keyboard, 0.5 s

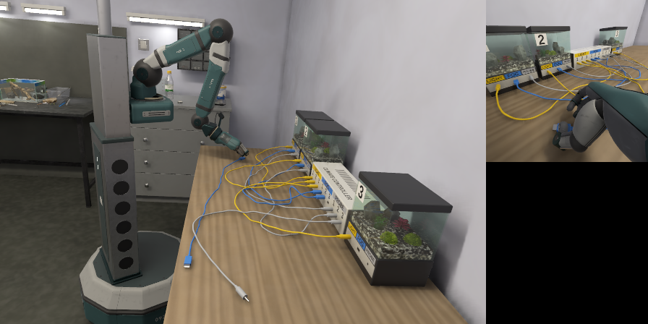R 35 463 1326, 54 71 44, 63 0 -78, 15, tips 17 26 106, 18 68 108, 6 44 74. Base. Camera 491, 3 35 94, 100 -8 0

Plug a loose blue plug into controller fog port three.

> a1 f7 w1 e1 index 0 1 0
